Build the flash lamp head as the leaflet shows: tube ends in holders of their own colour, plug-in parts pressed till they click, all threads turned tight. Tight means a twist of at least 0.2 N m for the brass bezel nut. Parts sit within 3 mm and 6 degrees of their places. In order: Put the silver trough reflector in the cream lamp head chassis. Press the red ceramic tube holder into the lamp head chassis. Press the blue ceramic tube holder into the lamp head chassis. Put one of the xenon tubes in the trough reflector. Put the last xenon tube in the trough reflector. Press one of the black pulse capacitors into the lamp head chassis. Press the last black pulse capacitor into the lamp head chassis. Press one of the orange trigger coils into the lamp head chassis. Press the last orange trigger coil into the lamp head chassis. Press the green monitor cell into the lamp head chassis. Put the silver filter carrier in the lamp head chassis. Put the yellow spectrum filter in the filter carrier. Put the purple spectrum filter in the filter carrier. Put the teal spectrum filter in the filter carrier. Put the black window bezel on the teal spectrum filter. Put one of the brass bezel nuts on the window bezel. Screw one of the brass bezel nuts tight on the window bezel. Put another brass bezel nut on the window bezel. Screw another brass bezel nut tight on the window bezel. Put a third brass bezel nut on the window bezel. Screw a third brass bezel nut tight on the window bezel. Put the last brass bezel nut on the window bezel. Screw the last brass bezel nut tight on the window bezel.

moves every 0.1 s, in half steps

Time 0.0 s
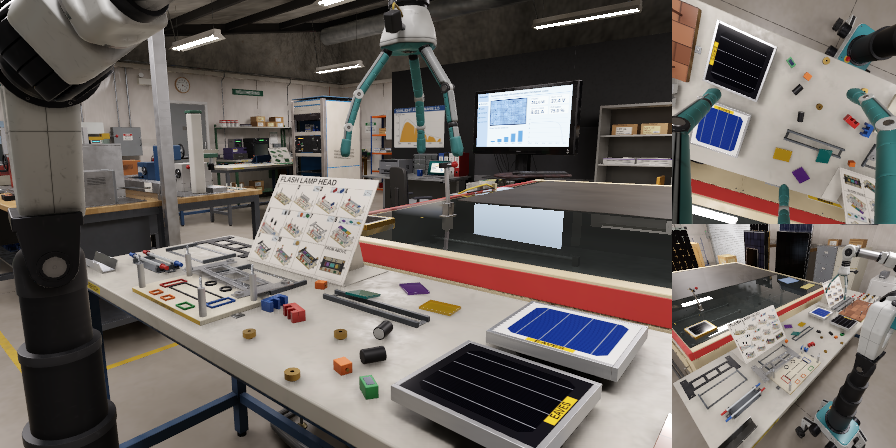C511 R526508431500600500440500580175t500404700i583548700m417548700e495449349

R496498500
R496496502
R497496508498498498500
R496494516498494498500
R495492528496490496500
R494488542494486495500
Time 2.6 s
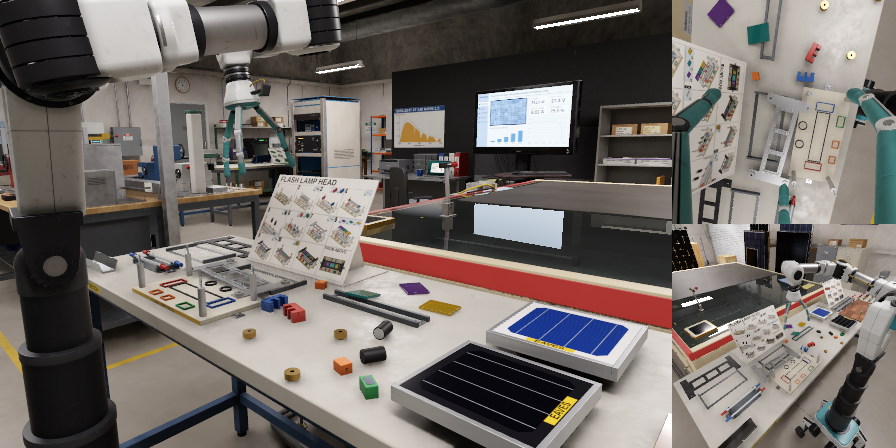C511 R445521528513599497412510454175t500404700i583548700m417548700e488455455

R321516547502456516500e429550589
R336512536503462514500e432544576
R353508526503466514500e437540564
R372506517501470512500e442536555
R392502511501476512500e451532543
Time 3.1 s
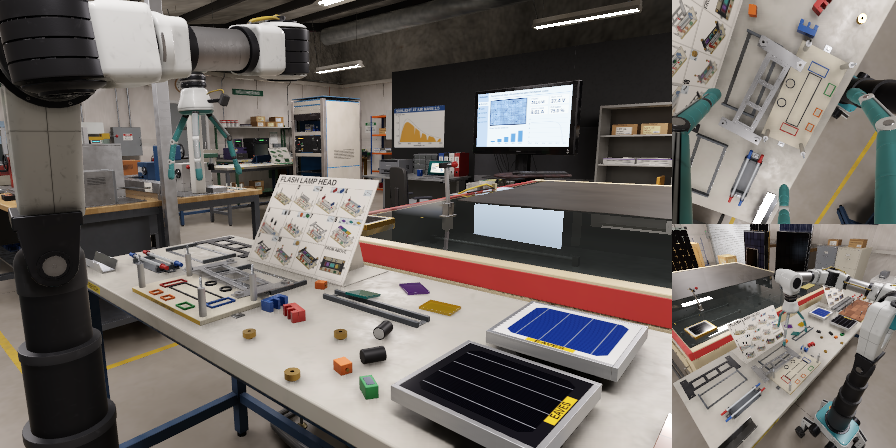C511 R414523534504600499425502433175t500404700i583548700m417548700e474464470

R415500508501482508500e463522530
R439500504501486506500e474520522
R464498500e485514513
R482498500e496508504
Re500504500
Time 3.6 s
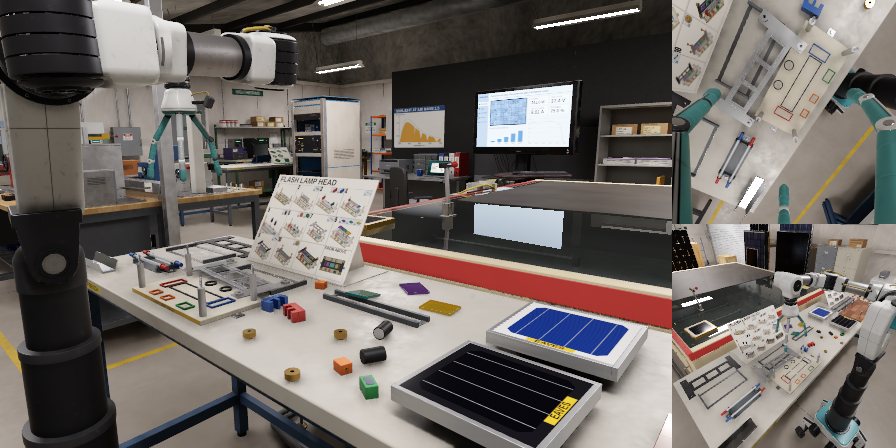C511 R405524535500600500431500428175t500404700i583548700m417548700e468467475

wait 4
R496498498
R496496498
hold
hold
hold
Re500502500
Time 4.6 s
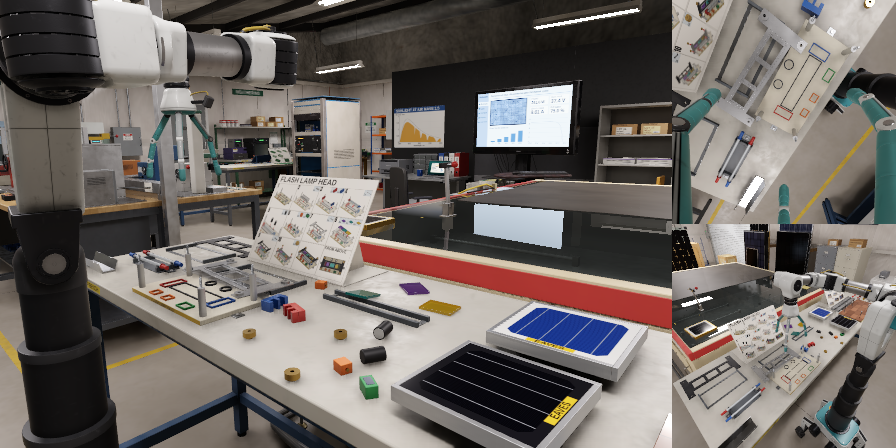C511 R404523535500600500431500428175t500404700i583548700m417548700e468467475

R496506500e502500496
R496520500e505504494
R498538498e505518494
R498554498e504532496
R498568500e505544494
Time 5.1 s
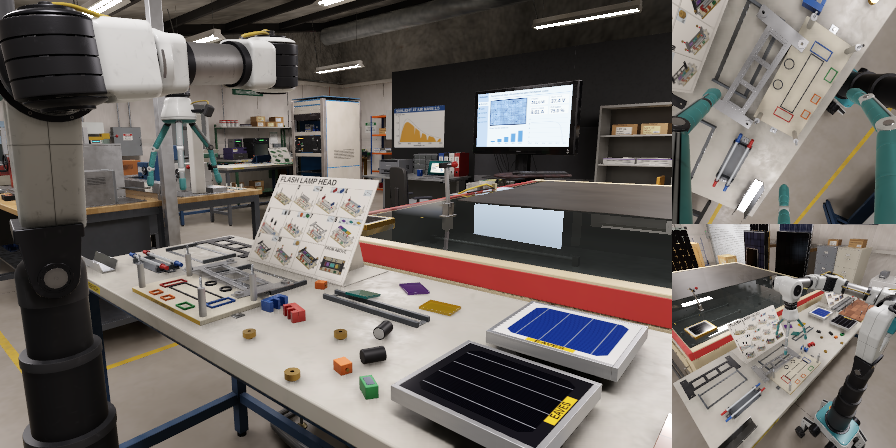C511 R404528535500600500431500428175t500404700i583548700m417548700e468469475

R498570500e506548497
R498560500e504544498
R498552500e504544498
R498552498e504546498
R498556500e506548499
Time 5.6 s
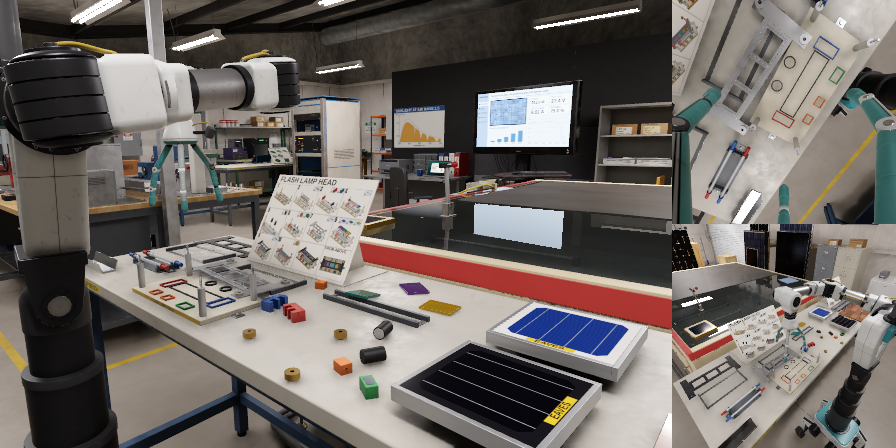C511 R404542535500600500431500428175t500404700i583548700m417548700e469478475

R498556500e504546498
R498548500e504540500
R496532498e504524498
hold
hold
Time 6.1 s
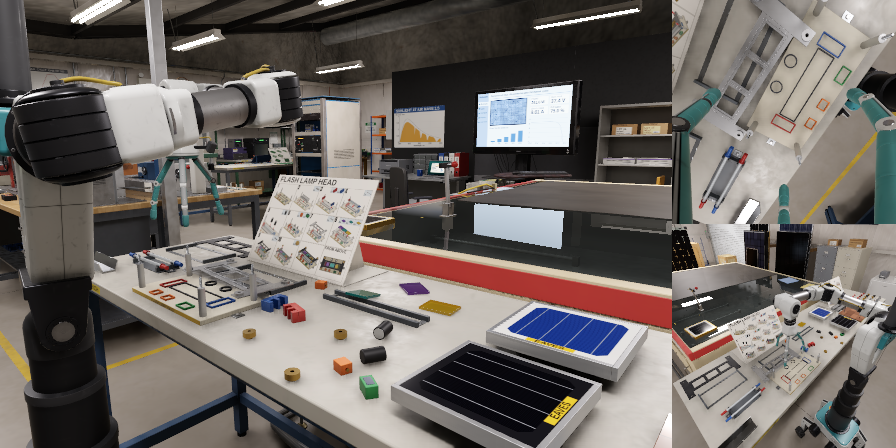C511 R404550535500600500431500428175t500404700i583548700m417548700e469484475

hold
R498500500
hold
hold
hold
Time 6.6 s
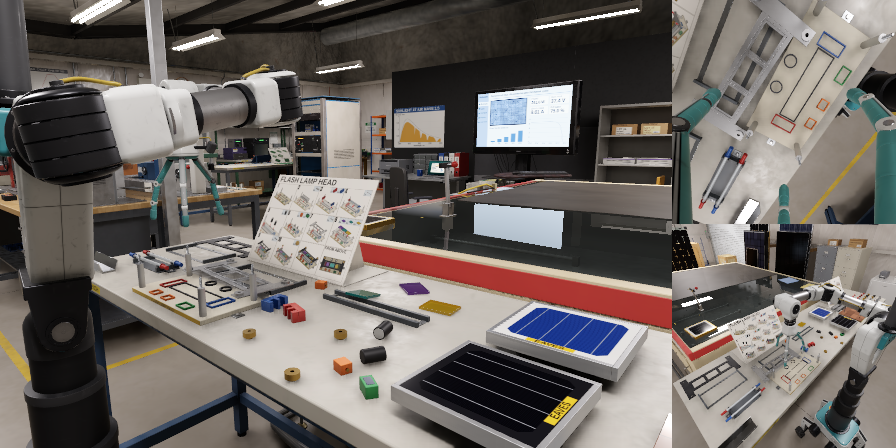C511 R404550535500600500431500428175t500404700i583548700m417548700e469484475

B498505500
B494513500
R494500501500500500500 B490523500
B486533500
B482542500
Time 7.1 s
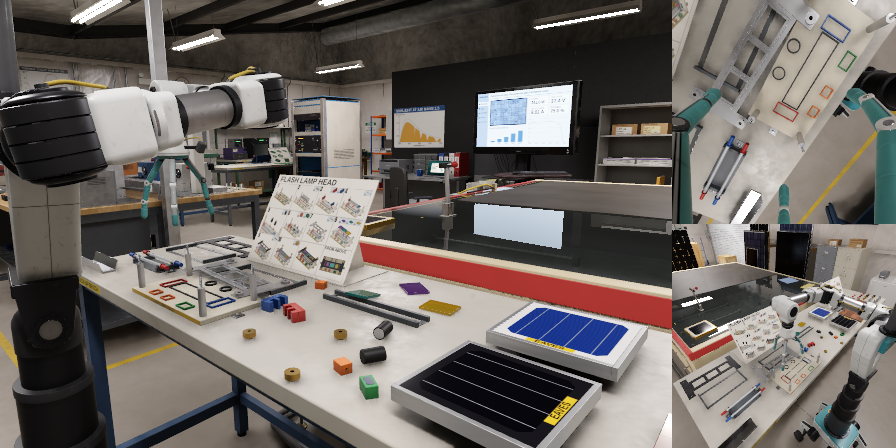C511 R395550540500600500431500428175t500404700i583548700m417548700e460484480

B478549500
B476554500
B474559501
B473562501
B472564500
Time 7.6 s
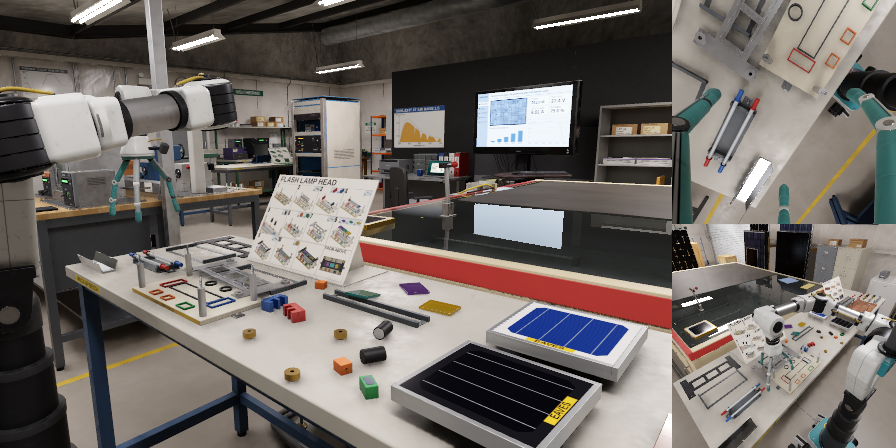C511 R365550557500600500431500428175t500404700i583548700m417548700e432485496

B471564500
B472563500
B473560501
B475556501
B478550500
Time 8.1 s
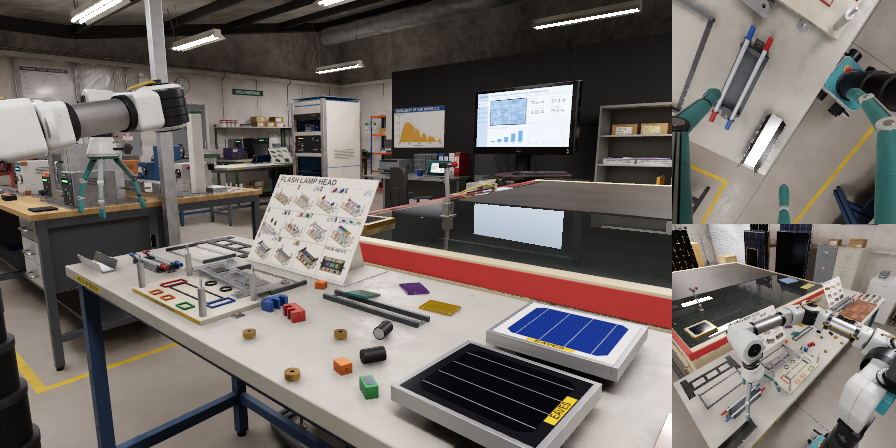C511 R337550572500600500431500428175t500404700i583548700m417548700e403484512

B481544500
B484536500
B488527500
B493517500
B497507500
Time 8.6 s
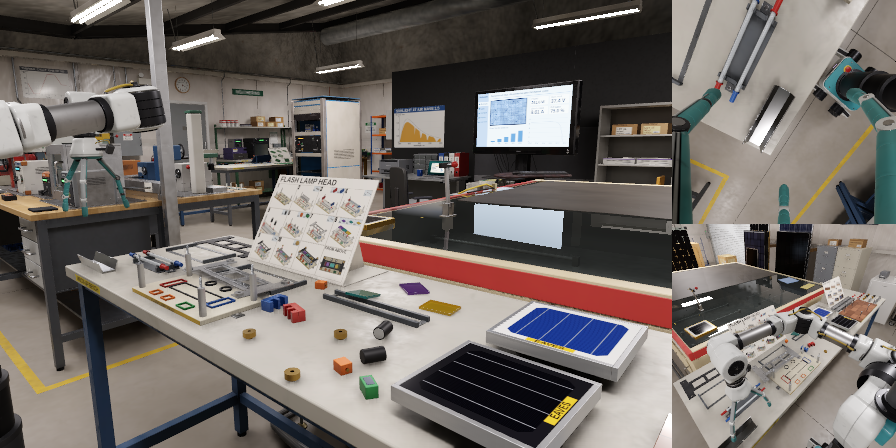C511 R320550582500600500431500428175t500404700i583548700m417548700e387484521

hold
hold
hold
hold
hold
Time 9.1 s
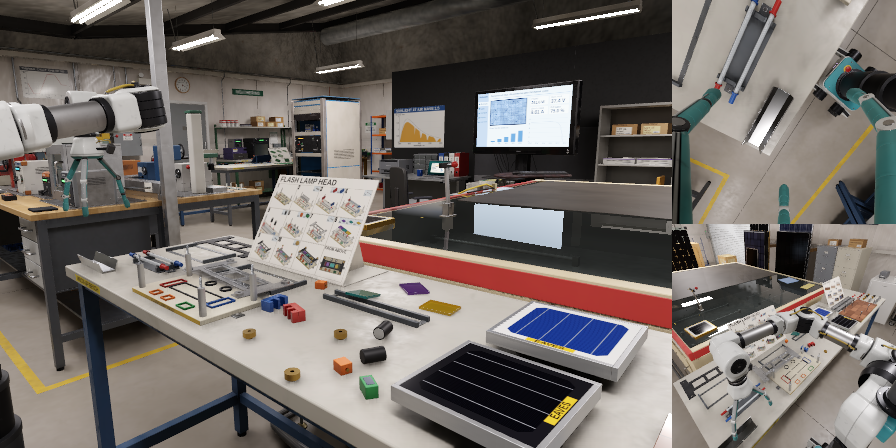C511 R321550581500600500431500428175t500404700i583548700m417548700e386484521

hold
R498498500
hold
hold
R496514502t500505500i496498500m504498500
R494532503t500510500i491495500m509495500
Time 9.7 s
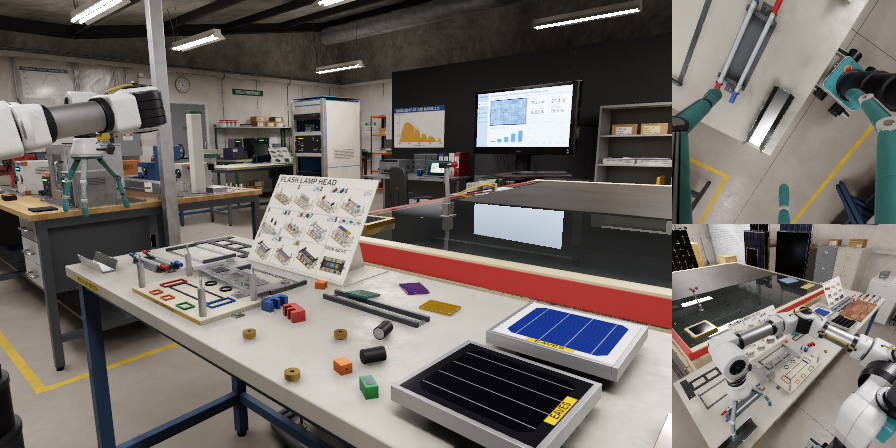C511 R320551582500600500431500428174t500407700i581547700m419547700e386485522

R493562505t500512500i490494500m510494500
R491582509t500511500i491494500m509494500
R491598509t500511500i491495500m510495500
R491598509t500511500i490495500m510495500
R493584505t500511500i490495500m510495500
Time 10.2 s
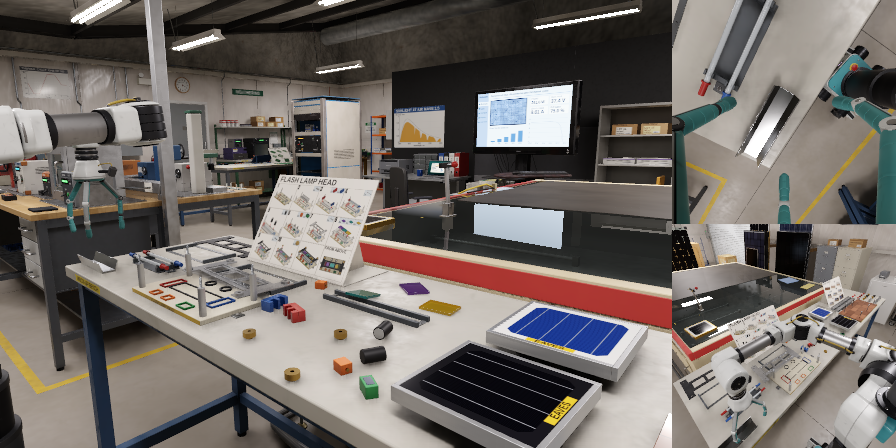C511 R319566583500600500431500428139t500424700i566538700m434538700e385493524

R496564502t500511500i490494500m509494500
R498538500t500511500i491494500m509494500
Rt500511500i490494500m510494500
Rt500505500i494497500m506497500
Rt500518499i477487499m523487499
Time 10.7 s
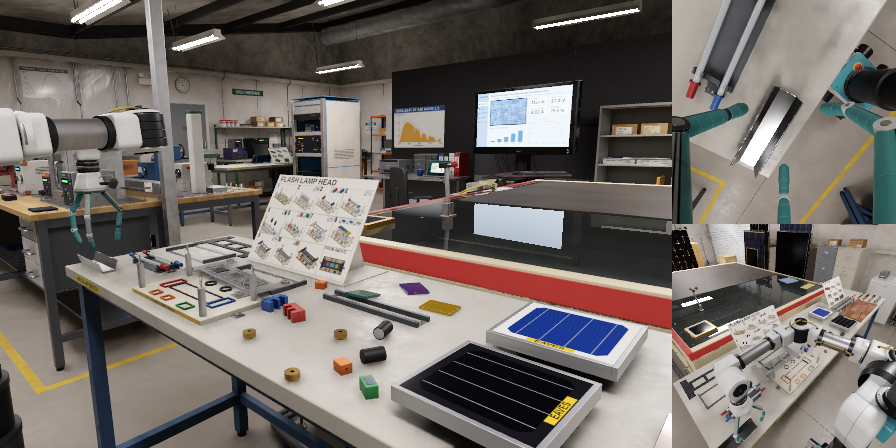C511 R319575584500600500431500428106t500441700i551530700m449530700e385497524

Rt500502500i498499500m502499500
Rt500512499i486492499m514492499
R498494500t500492500i510506500m490506500
R498488502
R497490506
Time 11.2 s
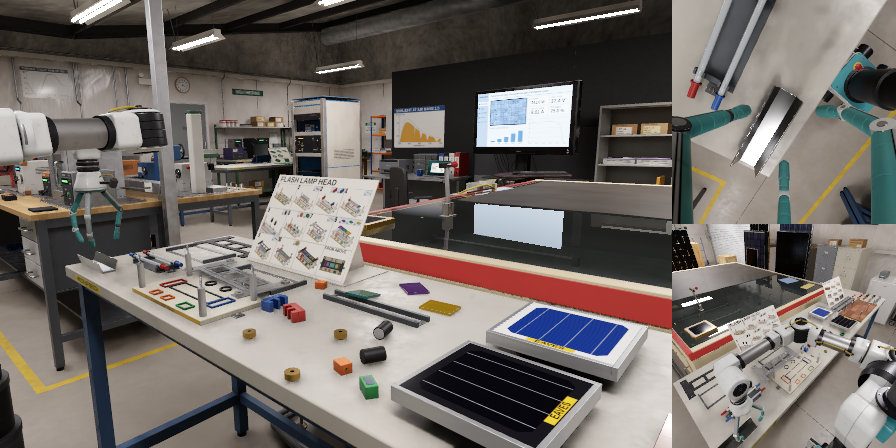C511 R319574584500600500431500428098t500444699i548528700m452528700e385497524

R495500506
R495516506
R496532504502500502500
R496548502
R498562502
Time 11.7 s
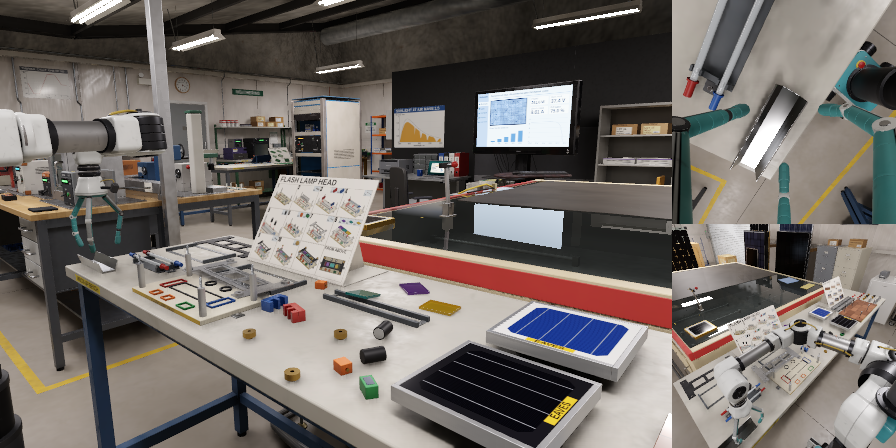C511 R319578585499600500431500428101t500443699i549529700m451529700e384499524

R498568500500500500500
R498564500
R498554500
R498542500
R498528500
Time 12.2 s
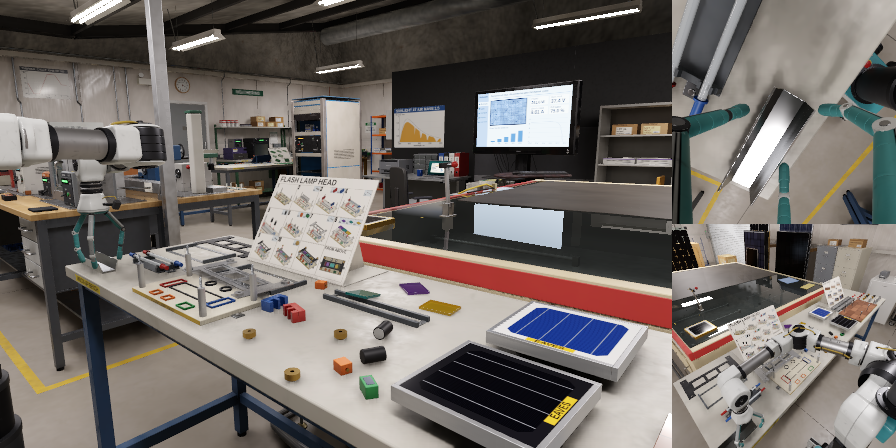C511 R319590585499600500431499428101t500443699i549529700m451529700e384506525

hold
hold
hold
Rt500506500i495497500m505497500
Rt500512500i490494500m510494500
Rt500512500i490494500m510494500
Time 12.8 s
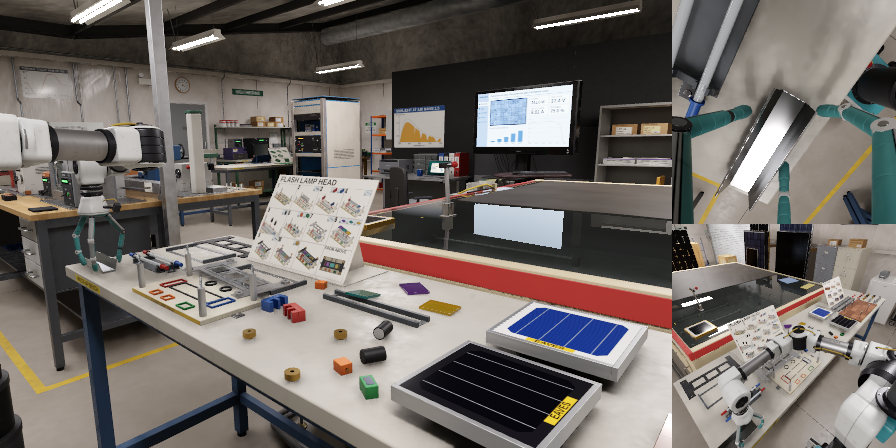C511 R319592585499600500431500428090t500449699i545526700m455526700e384507525

Rt500512500i490494500m510494500
Rt500503500i496498500m504498500
Rt500506499i492495499m508495499
Rt500506499i493496499m507495499
Rt500507499i493496499m507495499
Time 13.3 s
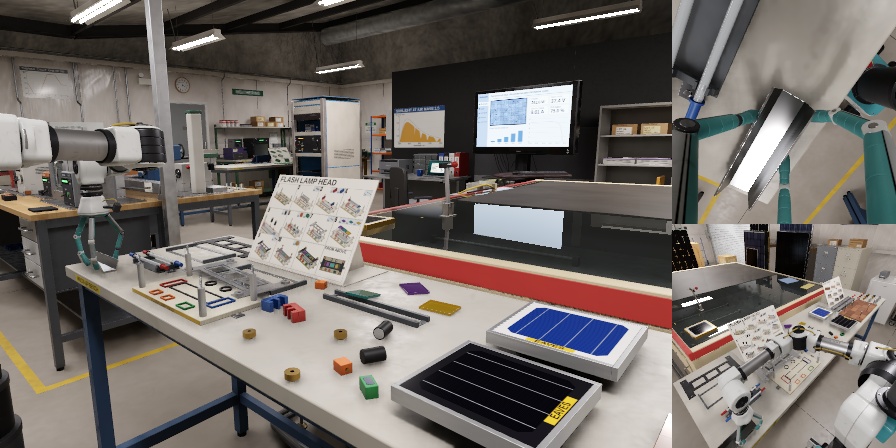C511 R319592585499600500431500428067t500459699i533520699m466520699e384507525

R498498498t500507499i495496499m506496499
hold
hold
R500478498
R503458494
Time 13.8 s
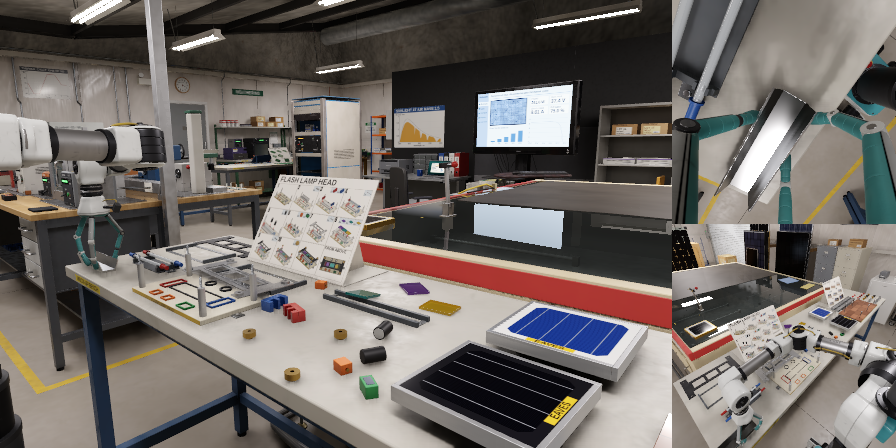C511 R319591585499600500431500428063t500460699i530520699m470520699e384506525

R518434484
R537422468t500504500i500498500m501497500
R566418446t500502500i502499500m499498500
R589424428t500501501i503500501m498499501
R605438412500500498500i504500501m497499500
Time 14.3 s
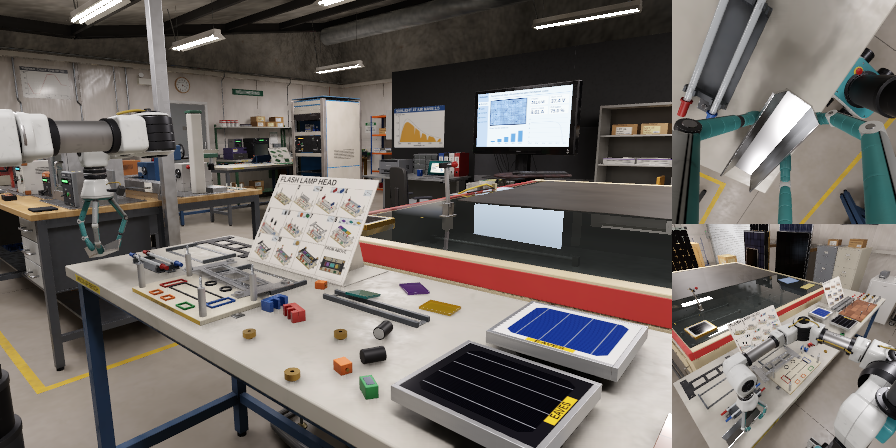C511 R327578579499600501431500428061t500461699i530519698m470520699e394498518

R614450405t500501500i503500501
R618460401t500501500i502500500m498499500
R620466401t500502500i499500500m501498500
R620474399500500500500
R620478399t500502500m502499500
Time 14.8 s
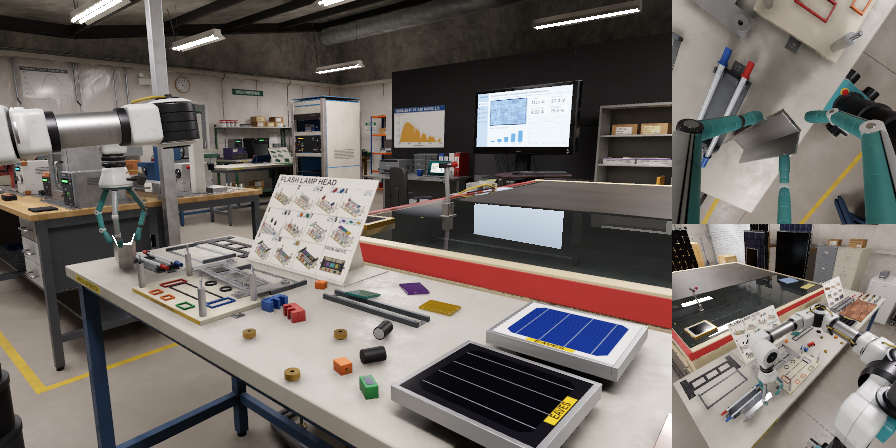C511 R352570560500600502431501428063t500462700i532519699m467520699e414494495

R620484399
R620486401
R620490401498500498500
R620492401
R620496401500500498500i501500500
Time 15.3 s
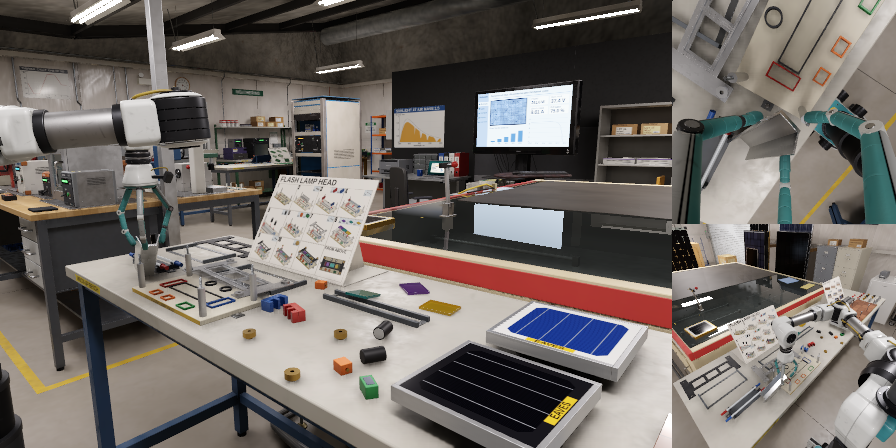C511 R377567540500600502431502428062t500462700i532518699m467521700e426494465

R620500401
R620506401500500498500
R620514401e499512347
R618526405e490512358
R611538411e485518368
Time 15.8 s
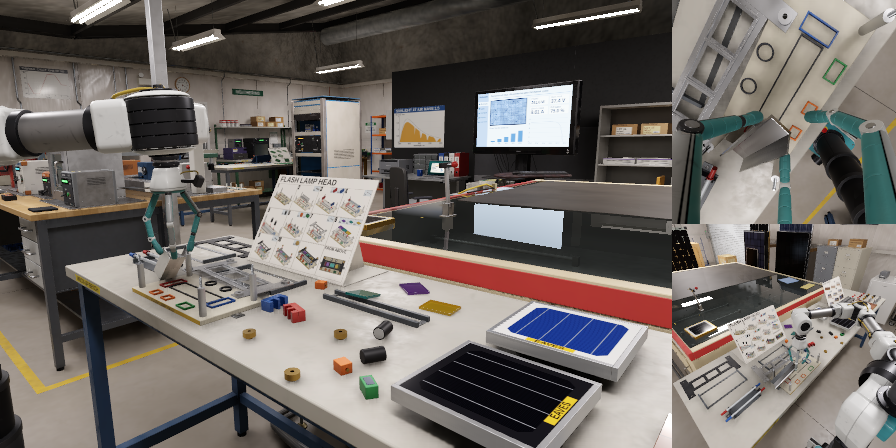C511 R402569521500600503431503428062t500463700i532518699m468520700e429496434

R592554425t500499500m500499500
R568566442500500498500t500498500i501501500m498500500
R541566468
R520560484
R507540495
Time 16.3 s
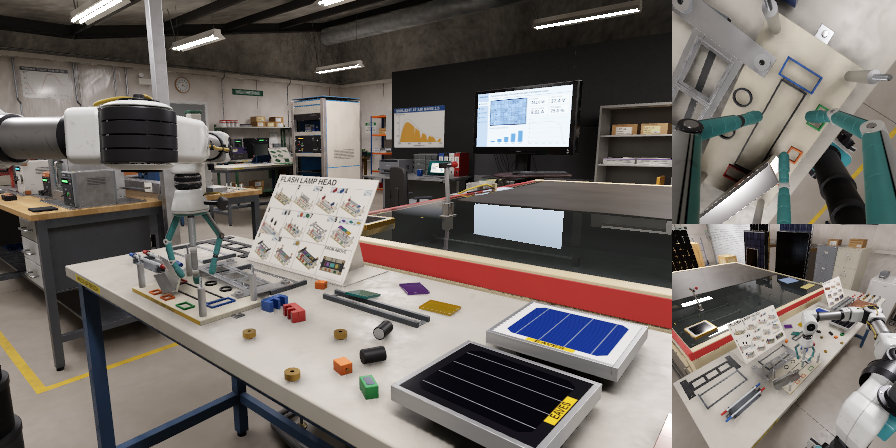C511 R416581510501600503431503428064t500461700i533519699m466519699e426502420

hold
hold
R496500502
hold
hold
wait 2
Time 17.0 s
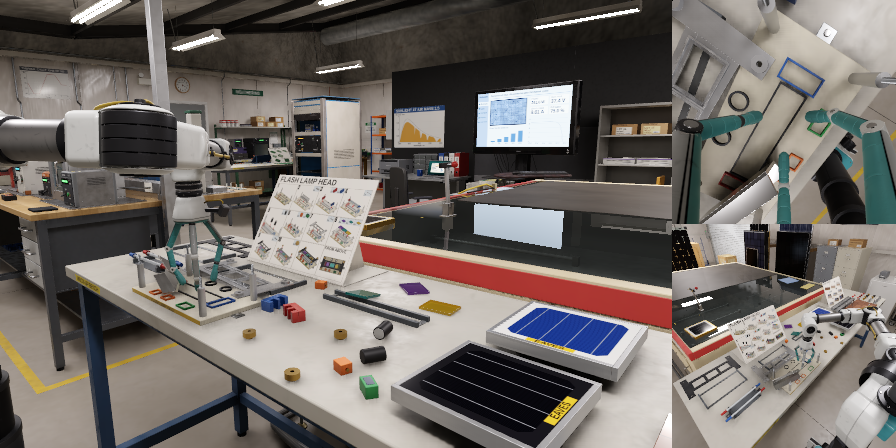C511 R416584510501600503431503428064t500461700i533519699m466519699e426503420

R496496504
hold
hold
hold
hold
R496480500500498498500
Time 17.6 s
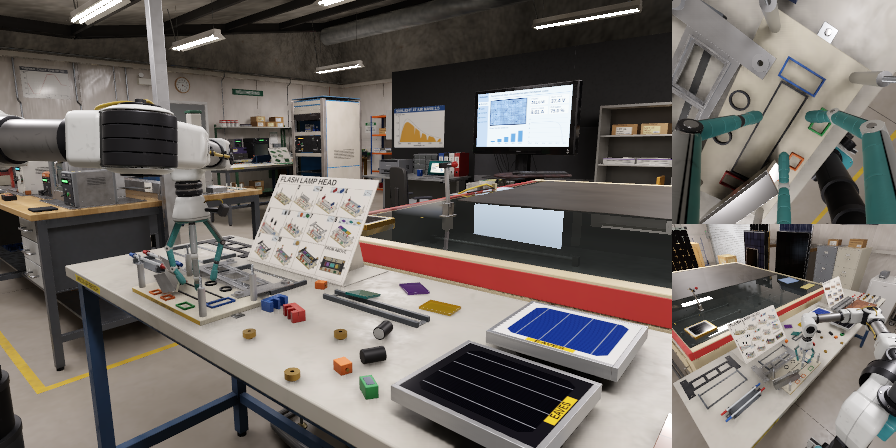C511 R416584510501600503431503428064t500461700i533519699m466519699e427503420

R492462501500492498500t500503500i498499500m502499500
R485450507501476494500t500508500i493496500m507496500
R477450510501456490500t500512500i490494500m510494500
R466458515502436484500t500512500i490494500m510494500
R462464518502420480500t500503499i497498499m503498499e501476512
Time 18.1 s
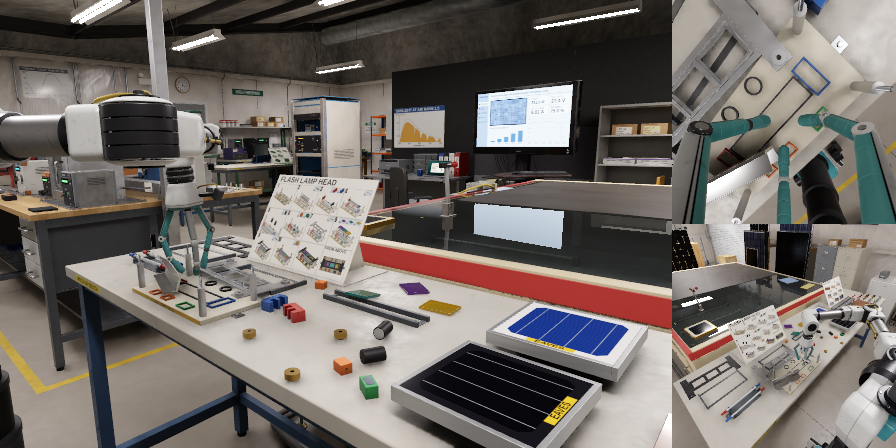C511 R414577511505600505446507416042t500473700i524514699m475514700e427500421

R456470520500412476500t500506498i493496498m508496498
R454476522498406476500t500502500i498499500m503499500
R453482524495406473500t500504500i496498500m505497500
R455486524493406473500t500504500i496498500m504498500
R455488524491406471500t500501500i499500500m501499500
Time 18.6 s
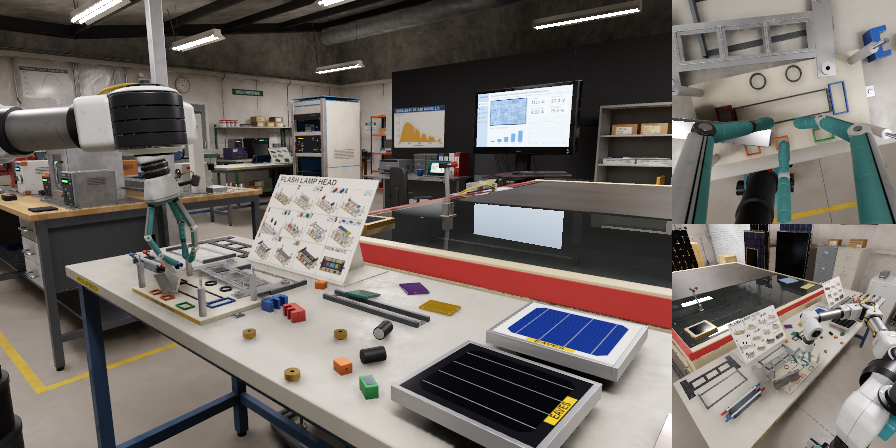C511 R405572516518598511515509401028t500480699i517510698m483510699e428495427

R454490522489406471500t500498501i502501501m498501501e505480535
R453490524487408469500e504474545
R455492524485408468500e501472550
R455494524481410466500
R455496524479410466500
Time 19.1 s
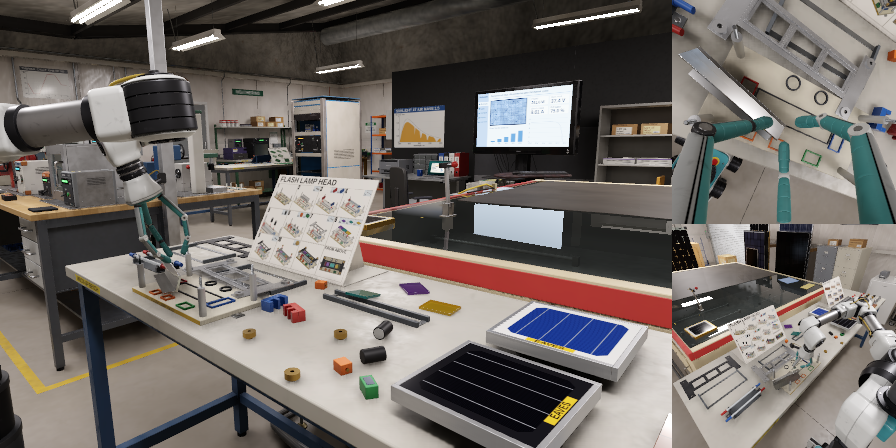C511 R399571521529594517567493426033t500477700i520512699m480511700e428490438

R455496524475412465500
R455498524473412463500
R455500524472414463500e490464581
R457502524470414461500
R457502524468416461500
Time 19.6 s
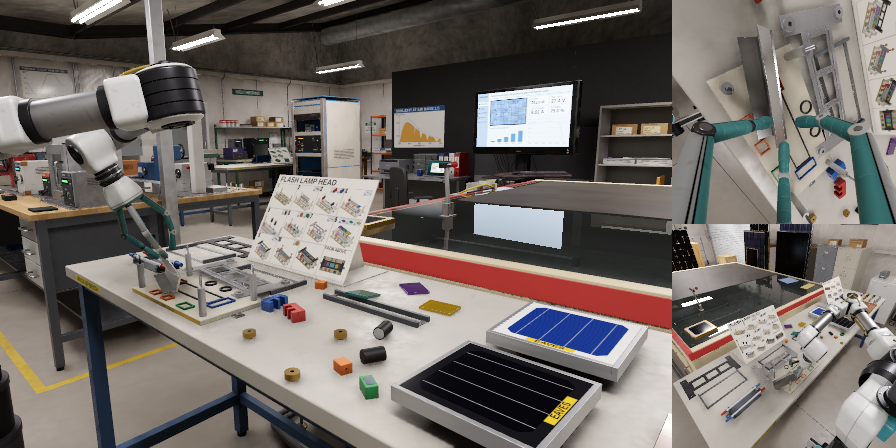C511 R390570526542588523591460486033t500477700i520512699m480511700e427484455

R461504526468420461500
R465508525470428463500
R474512522471438467500
R484516519478454476500
R495520514485470484500
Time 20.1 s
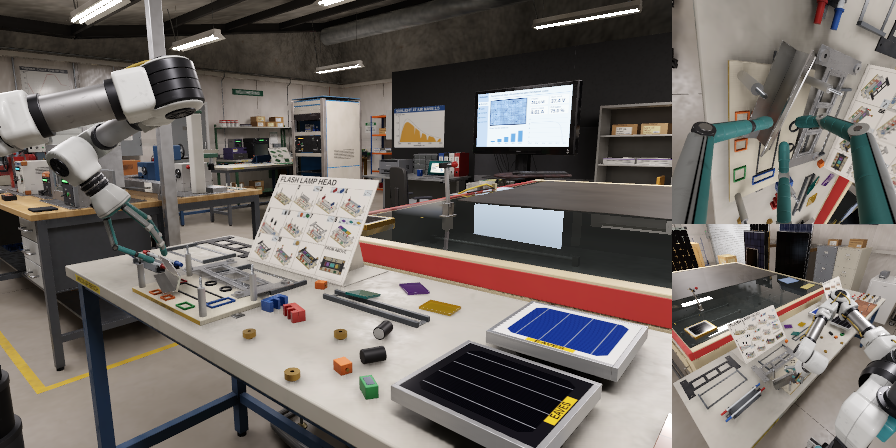C511 R386572531550582527576443532033t500477700i520512699m480511700e422479472

R499514510493484491500
hold
hold
hold
hold
R500504502
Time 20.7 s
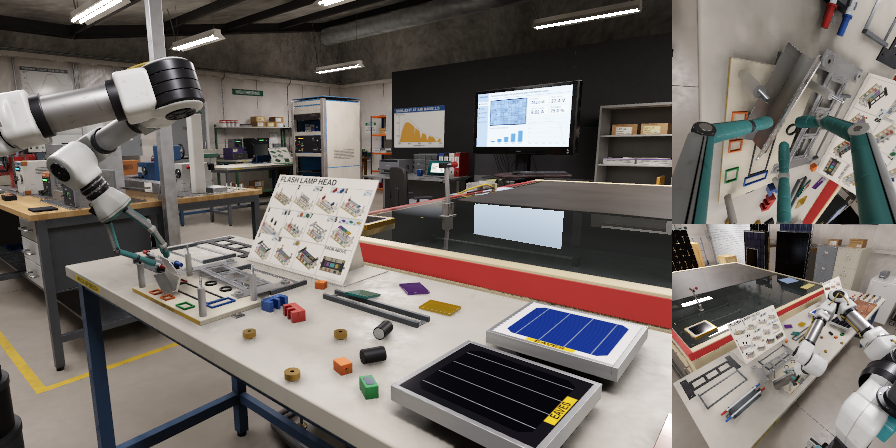C511 R386574532551581528571442539033t500477700i520512699m480511700e421479475

R504510504
R507518507500500498500
R509522507
R511526507500500496500
R511524507
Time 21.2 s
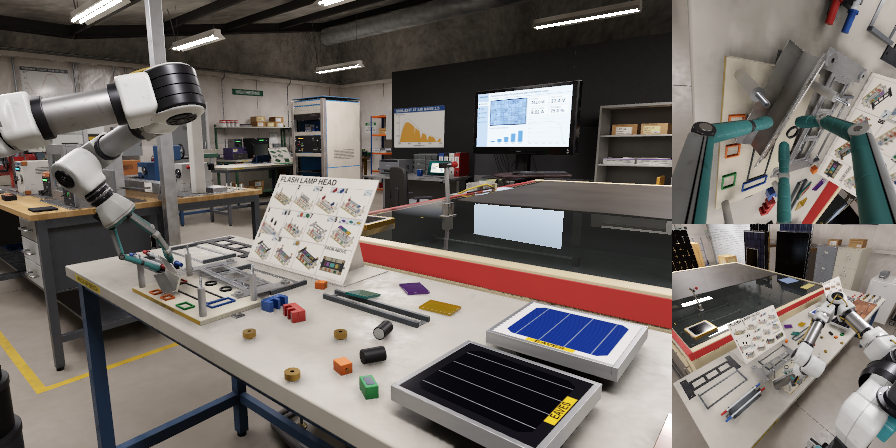C511 R388578533552581528571441539033t500477700i520512699m480511700e422481475

R509520507502500496500
R507516507
hold
hold
hold
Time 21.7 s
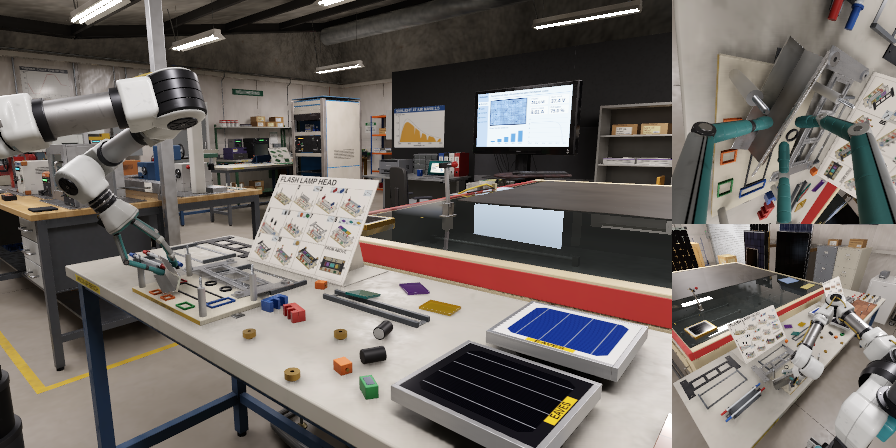C511 R390581534553580529570440538033t500477700i520512699m480511700e422483476

Rt500503500i498499500m503498500
Rt500505500i496498500m505497500
Rt500505500
Rt500505500i496498500m505497500
Rt500505500i496498500m505497500
Rt500505500i496498500m505497500
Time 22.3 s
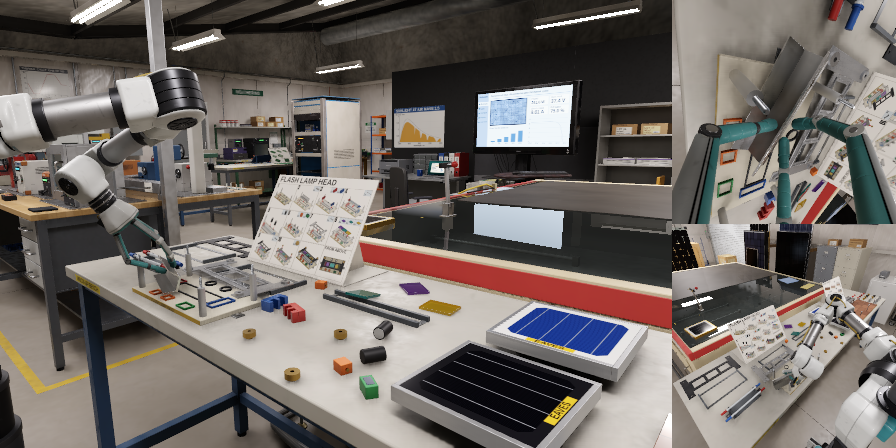C511 R390581534553580529570440538019t500484700i515509699m487507700e422483476

Rt500505500i496497500m505497500
Rt500505500i496497500m505497500
Rt500505500i496497500m505497500
Rt500505500i496498500m505497500
Rt500500499i496498500m505497499
